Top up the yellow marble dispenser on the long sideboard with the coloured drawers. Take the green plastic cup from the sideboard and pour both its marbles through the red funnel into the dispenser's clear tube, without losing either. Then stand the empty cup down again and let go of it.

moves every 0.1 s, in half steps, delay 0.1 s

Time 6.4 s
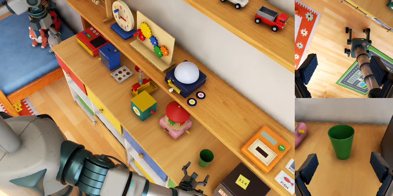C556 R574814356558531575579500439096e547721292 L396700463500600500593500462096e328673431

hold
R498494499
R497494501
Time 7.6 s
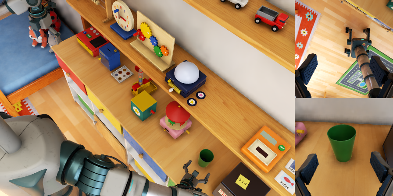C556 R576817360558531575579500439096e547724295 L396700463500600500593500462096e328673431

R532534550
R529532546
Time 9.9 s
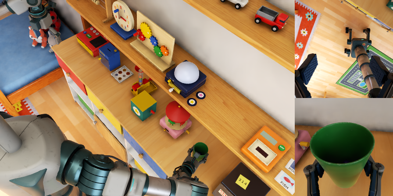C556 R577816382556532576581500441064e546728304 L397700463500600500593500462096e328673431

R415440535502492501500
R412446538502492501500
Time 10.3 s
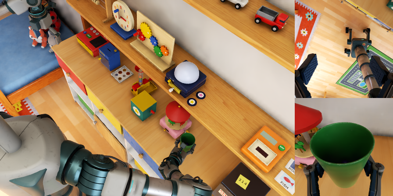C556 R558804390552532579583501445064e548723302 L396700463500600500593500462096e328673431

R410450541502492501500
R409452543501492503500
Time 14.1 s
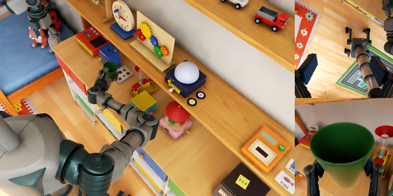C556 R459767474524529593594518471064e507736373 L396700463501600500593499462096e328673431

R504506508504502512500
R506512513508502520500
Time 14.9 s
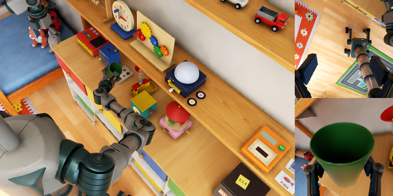C556 R461774481517523596580553473064e503743370 L396700463501600500593499462096e328673431

R499510504516504534500
R504504508516502534500
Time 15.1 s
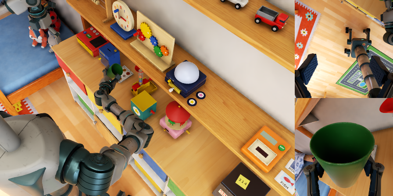C556 R460776482516520597572565475064e501746369 L396700463500600500593499462096e328673431

R513498513517502533500
R521490523515502532500
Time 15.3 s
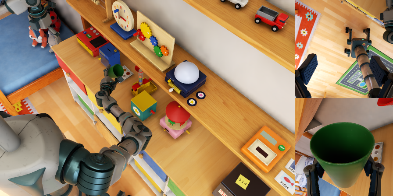C556 R461777484514516598563575479064e499748367 L396700463501600500593499462096e328673431

R528484530514502529500
R534480535514500526500
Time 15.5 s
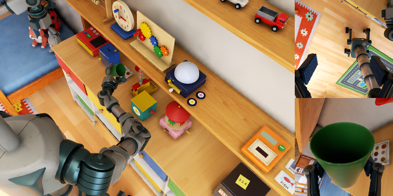C556 R463776486514513598555581481064e497750367 L396700463501600500593499462096e328673431

R536480536512500525500
R536480533510500521500
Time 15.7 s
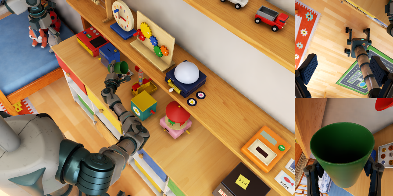C556 R467775491512509599545588487064e496749368 L396700463501600500593499462096e328673431

R531482530508500517500
R530484527507500514500
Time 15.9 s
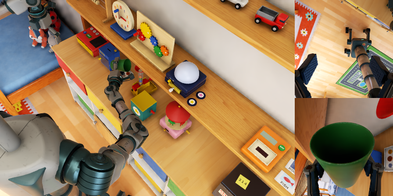C556 R471773495512506599538592490064e495748369 L396700463500600500593499462096e328673431

R526486522507502512500
R526486519505502511500
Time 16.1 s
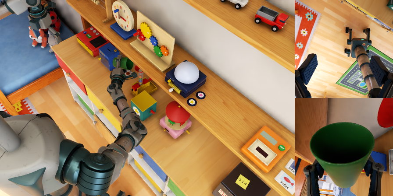C556 R474772499512504599533594492064e493747371 L396700463500600500593499462096e328673431

R522486517505500511500
R519488515503500509500
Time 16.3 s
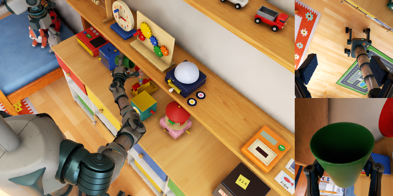C556 R477771501512503599529596494064e492746373 L396700463501600500593499462096e328673431

R518490512504500508500
R513490509503500507500
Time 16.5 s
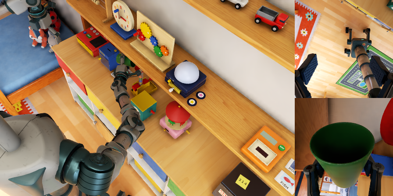C556 R478770503512502599526597495064e491744375 L396700463500600500593499462096e328673431

R509492504502500504500
R506492499
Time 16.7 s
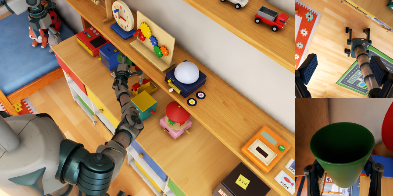C556 R479770505511501599524597496064e490743376 L396700463500600500593499462096e328673431

hold
hold
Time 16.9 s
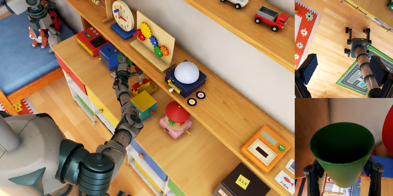C556 R480770505512501599523597497064e489742377 L396700463501600500593499462096e328673431

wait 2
R502492494
hold
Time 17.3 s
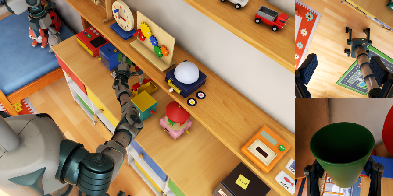C556 R480770505512501599523597497064e489742377 L396700463501600500593499462096e328673431

hold
R500494493
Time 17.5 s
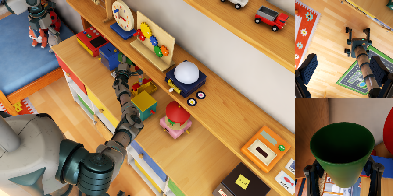C556 R480770505512501599523597496064e489742376 L396700463501600500593499462096e328673431

hold
hold
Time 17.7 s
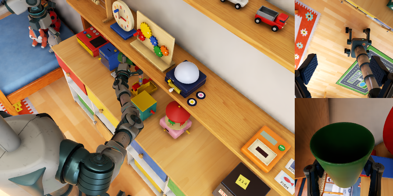C556 R480770505512501599523597497064e490742376 L396700463501600500593499462096e328673431

R503494492502500504500
R506496492503500507500
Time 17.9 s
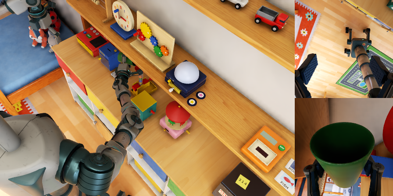C556 R480770505512501599523597497064e490743376 L396700463501600500593499462096e328673431

R506496492503500509500
R507496490507500512500
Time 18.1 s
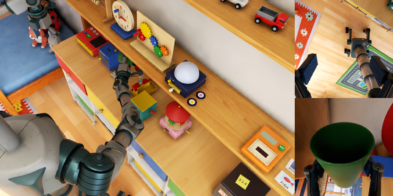C556 R481770505512500599521598498064e490743376 L396700463501600500593499462096e328673431

R507494490507500512500
R506494492505498511500
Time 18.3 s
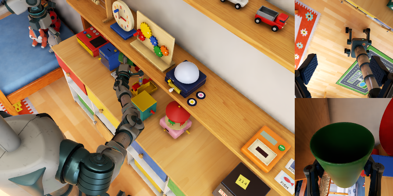C556 R481770504512498599517599500064e490743376 L396700463501600500593499462096e328673431

R503492492503498509500
R503490492504500508500
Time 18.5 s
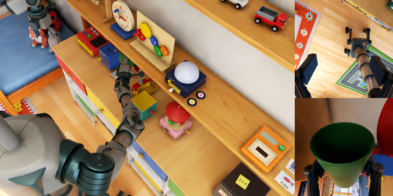C556 R482770504511497599512599502064e491743375 L396700463501600500593499462096e328673431

R503490492504500508500
R504492493503500509500
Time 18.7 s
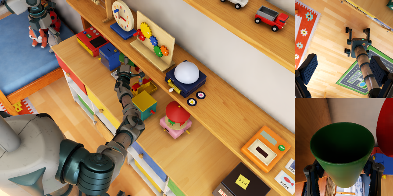C556 R482769504511496599509600503064e491743375 L396700463501600500593499462096e328673431

R504492493503500509500
R504490493504500508500
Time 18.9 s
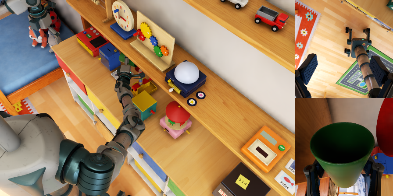C556 R482769503511495599506600504064e491743375 L396700463501600500593499462096e328673431

R504490493504500508500
R504490493504500508500
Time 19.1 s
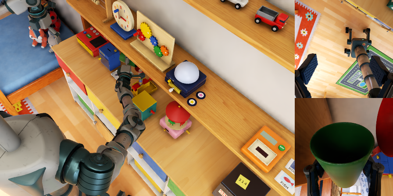C556 R483768503511494599503600506064e491743375 L396700463501600500593499462096e328673431

R503490492504500508500
R503492492503502509500
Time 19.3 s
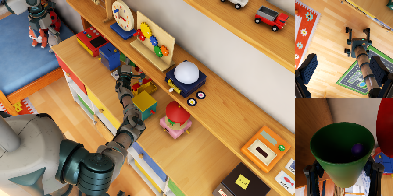C556 R483768503512493599500600507064e491743375 L396700463501600500593499462096e328673431

R504492493503502509500
R503492495504500508500
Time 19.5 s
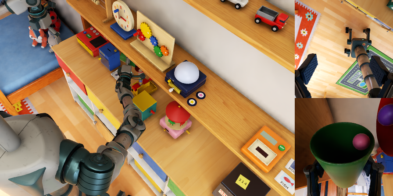C556 R483767503512492599496600509064e492744375 L396700463501600500593499462096e328673431

R503492495504500505500
R502492494504500505500
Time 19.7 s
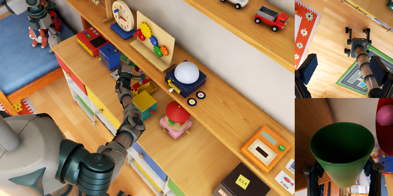C556 R484767503513491599493599510064e491744375 L396700463501600500593499462096e328673431

hold
hold
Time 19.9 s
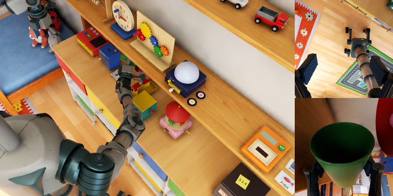C556 R484767503513490599492599511064e491744375 L396700463501600500593499462096e328673431

hold
hold
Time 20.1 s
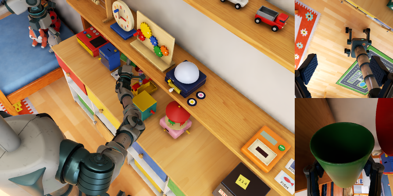C556 R484767503513489599491599512064e491744375 L396700463501600500593499462096e328673431

hold
R494494484498500499500
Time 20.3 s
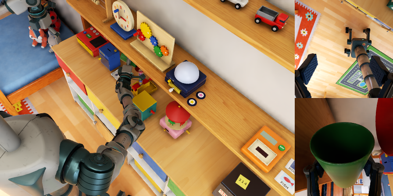C556 R484767503513489599491599512064e491744375 L396700463501600500593499462096e328673431

R484494473498500496500
R476496457497500493500e523522472
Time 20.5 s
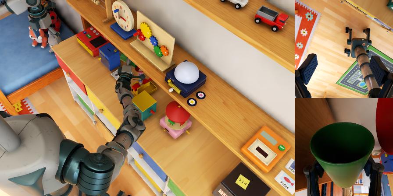C556 R483767502513490599492599511064e492745374 L396700463501600500593499462096e328673431

R464496445497500491500e526528464
R458496436495500489500e525530459
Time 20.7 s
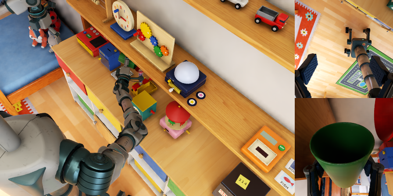C556 R481767498513491599494599510064e495747370 L396700463501600500593499462096e328673431

R455494434496498488500
R453494433496498488500
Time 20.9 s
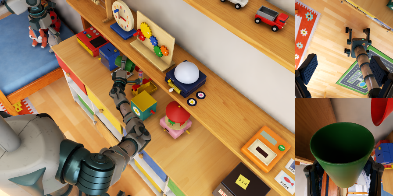C556 R477767493513493599497600508064e498751365 L396700463501600500593499462096e328673431

R454498431496500488500
R459500432496500488500
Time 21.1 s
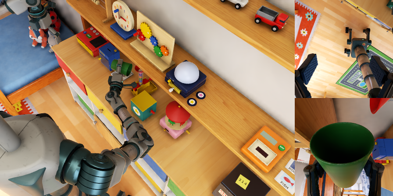C556 R471767484512495599502600505064e501754360 L396700463501600500593499462096e328673431

R468502433496500488500
R495508432493500486500e530508465
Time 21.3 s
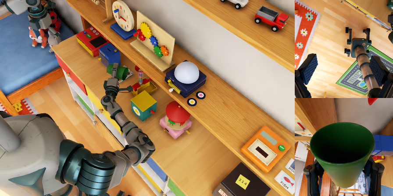C556 R466767477511496599507600503064e502757356 L396700463501600500593499462096e328673431

R522516431491500484500e549500458
R553522427489500481500e561492447
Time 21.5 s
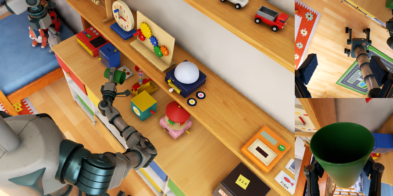C556 R464768469511498599512599500064e506758352 L396700463501600500593499462096e328673431

R574528424487500479500e570484438
R586528421484502477500e575474434
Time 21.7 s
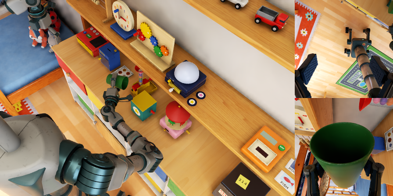C556 R469771462511502599519598496064e513757345 L396700463501600500593499462096e328673431

R587528416482502473500e573468433
R585526412481502471500e569462433
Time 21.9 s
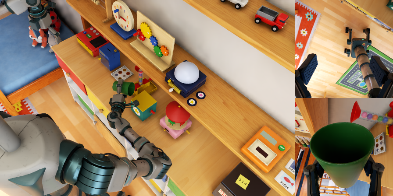C556 R478774453512507599527596490064e521755338 L396700463501600500593499462096e328673431

R583522411479504470500e563456434
R583520408478506468500e558452435
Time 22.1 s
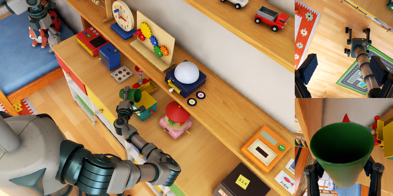C556 R487777444514513598538591482064e529750330 L396700463501600500593499462096e328673431

R584520409477506466500
R586522413477506466500
